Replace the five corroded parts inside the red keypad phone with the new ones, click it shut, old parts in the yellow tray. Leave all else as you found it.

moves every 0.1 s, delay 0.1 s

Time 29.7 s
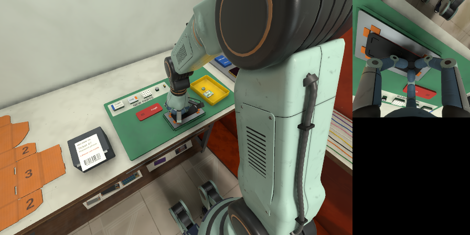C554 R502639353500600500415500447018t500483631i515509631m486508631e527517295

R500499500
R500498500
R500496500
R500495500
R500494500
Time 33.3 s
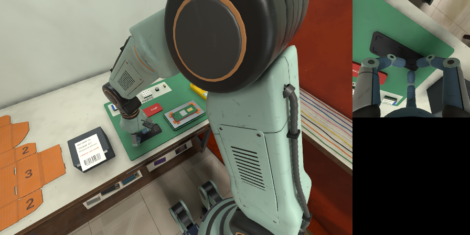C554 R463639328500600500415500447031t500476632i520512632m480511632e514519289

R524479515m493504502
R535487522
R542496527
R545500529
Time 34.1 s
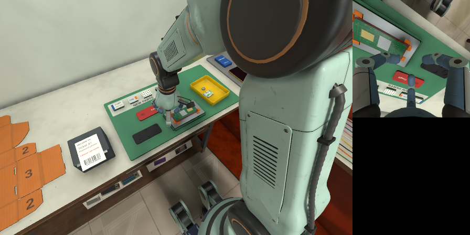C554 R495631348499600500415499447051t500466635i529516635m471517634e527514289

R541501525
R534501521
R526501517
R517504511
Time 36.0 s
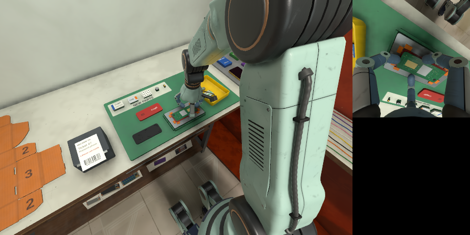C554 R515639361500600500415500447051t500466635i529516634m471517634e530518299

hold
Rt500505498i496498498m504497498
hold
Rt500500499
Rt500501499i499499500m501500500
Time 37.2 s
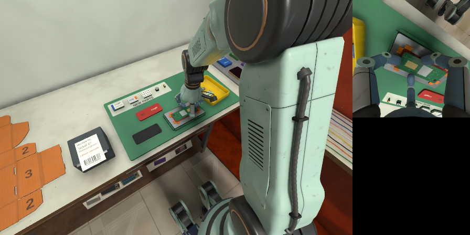C554 R515640361500600500415500447045t500469633i527515633m474514633e530518299

R500494500
R500495500
hold
hold
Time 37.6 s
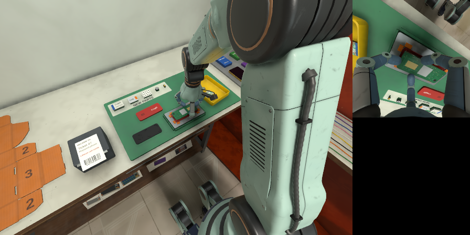C554 R515637361500600500415500447045t500469633i527515633m474515633e530517297

hold
R499496499
R496493497
R488493492
R480497487
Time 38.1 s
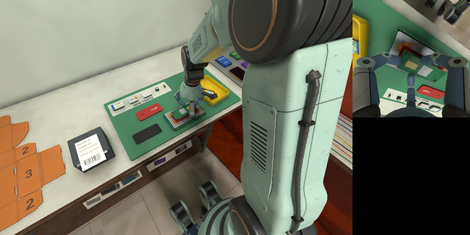C554 R514635360500600500415500447045t500469633i527515633m474515633e530517296

R470499482
R464499478
R461500475
R458500474
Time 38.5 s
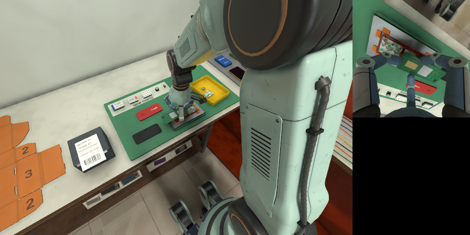C554 R502634353500600501415500447045t500469633i527515633m474515633e528515292

R457500474
R459501475
R464507478
R471513482
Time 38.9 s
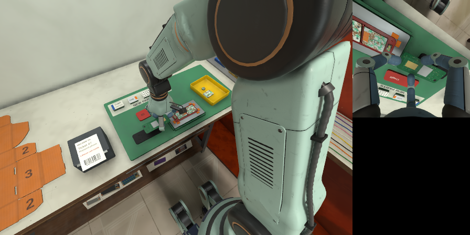C554 R484635341501600501415501447045t500469633i527515633m474515633e523515289

R484516490
R495516496
R499512499
R500507500
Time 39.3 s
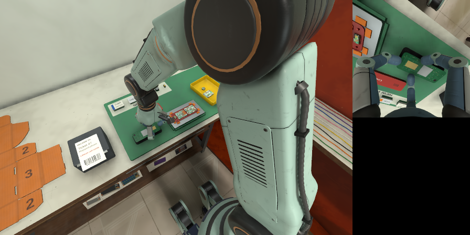C554 R476641336500600500415500447045t500469633i527515633m474515633e518518291

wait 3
Rm504498498
Rt500501500i499500500m501500500
Rt500498501i502501502m498502502
Rt500497502i503502502m497502502
Ri503502502m496503502
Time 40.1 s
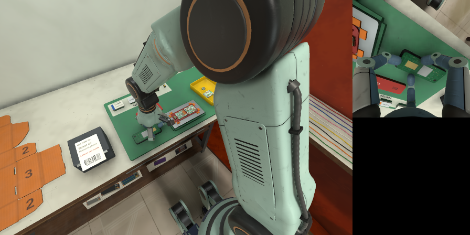C554 R476643336500600500415500447045t500469633i527515633m474515633e518518292

Ri503502502m497502502
R500498500i501501501
R500493500m499501501
R500487500
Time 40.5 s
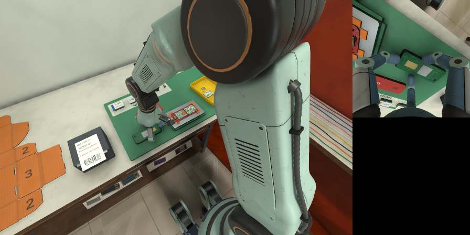C554 R476642336500600500415500447052t500466635i529517635m470517635e518518292

R500484500
R500487501
hold
hold
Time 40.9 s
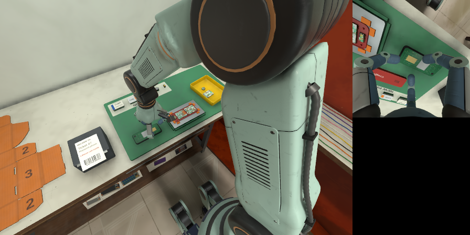C554 R476637336500600500415500447052t500466635i529517635m470517635e520516289

hold
R500497500t500503499i497499499m503498499
R501494500t500510495i488493494m513492494
R505490503t500504498i495497498m505497498
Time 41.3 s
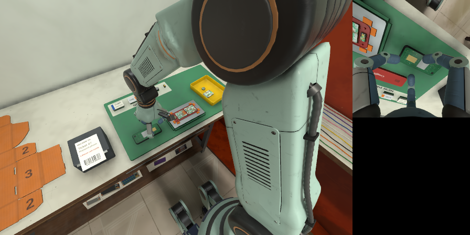C554 R476636336500600500415500447051t500467635i529517635m470517635e520516289

R510488506t500510495i486492492m514492492
R520491512t500496502i505503501m495503501
R529496518t500496501
R535499522
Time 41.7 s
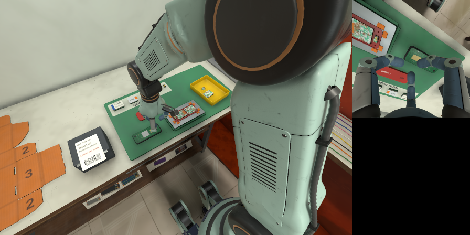C554 R481632339500600500415500447029t500475631i518511629m482511630e524514288

R538500524
R539500524t500499500
R539500524
R538500524
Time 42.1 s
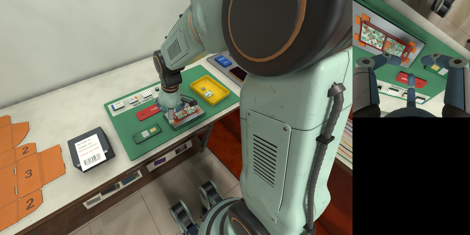C554 R497631350499600500415499447045t500469632i527516633m473515633e528514290

R535500522
R530501519
R523503514
R515505509
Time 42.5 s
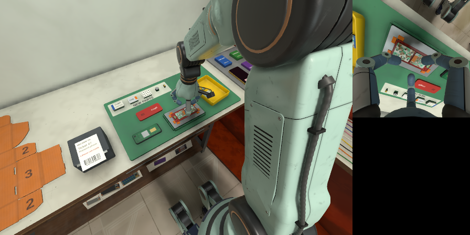C554 R512632359499600500415499447046t500469632i527516633m473515633e530515293

R507506505
hold
hold
hold
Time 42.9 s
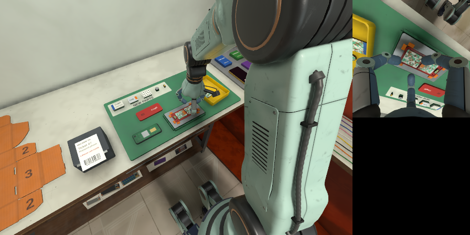C554 R516634362500600500415500447046t500469632i527516633m473515633e531516296

hold
hold
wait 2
R500505500
R500511500
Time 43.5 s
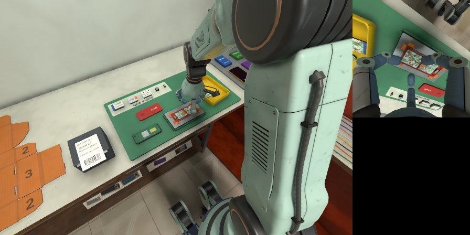C554 R516634362500600500415500447046t500469632i527516633m473515633e531516296

R500513500
R500512500
R500510500
R500506500
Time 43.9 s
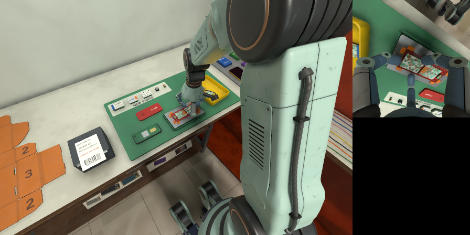C554 R516639362500600500415500447046t500469632i527516633m473515633e530518299

hold
R501501500
hold
R500501500
Rt500505500i496497500m504497500
Rt500509500
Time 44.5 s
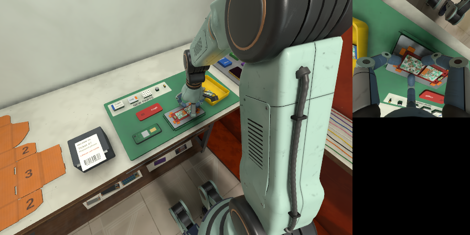C554 R516640362500600500415500447046t500469632i527516632m473515633e530519300

Rt500506500m504498500
Rt500504500i500501500m501500500
Rt500499499i498499499m503499499
Rt500502498i494497497m506497497
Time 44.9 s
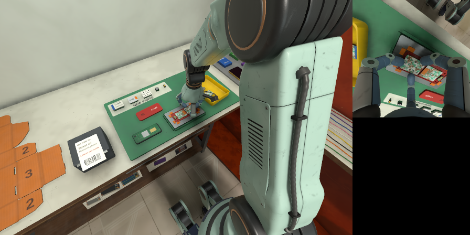C554 R516640362500600500415500447039t500475633i525515633m475514633e530519300

Ri493496497m507496497
R501498500
R501495500500499500500
R500488500m506497497
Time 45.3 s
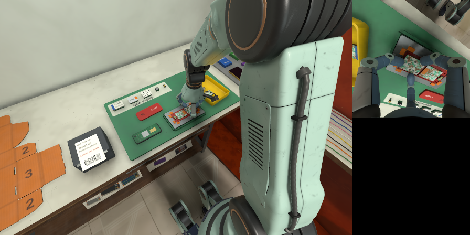C554 R516639362500600500415500447039t500475632i525514633m475513633e530518299

R502483502500499500500
R510483512500498500500
R520486523499497500500m507499497
R527493531499497500500i494498497
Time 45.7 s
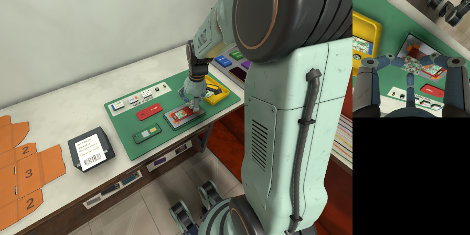C554 R519633365500600500417500445038t500476632i525513632m475512632e532517297

R531498535500498500500
R533500537500498499500
R533502536500497499500
R527510531501497500500i493498497
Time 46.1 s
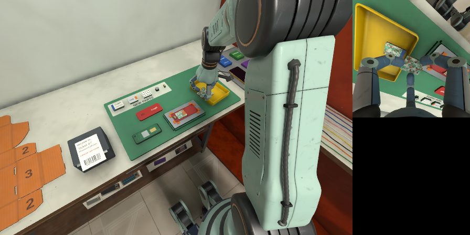C554 R533631381500600499419499442038t500476632i525513632m475512632e535522307

R520518523501498500500
R512520513501498500500
R504518504
R500512500m508500497
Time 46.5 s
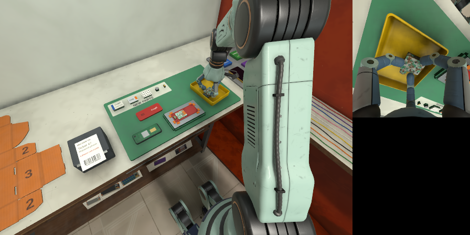C554 R540639389499600500421499439038t500476632i525513632m475512632e538529316

R499507500
hold
hold
hold
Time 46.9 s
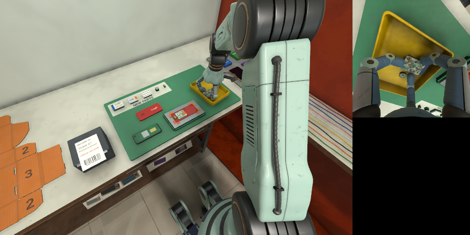C554 R540641389500600500421500439038t500476631i525513633m475513632e538530318

Rt500501500i496499499m504500499
R500499500t500499500i499500500m500499500
R500496500t500498500i502501500m498501500
R500492500t500497500m497501500
R500486499t500496500m498502500
R498482497i500501500
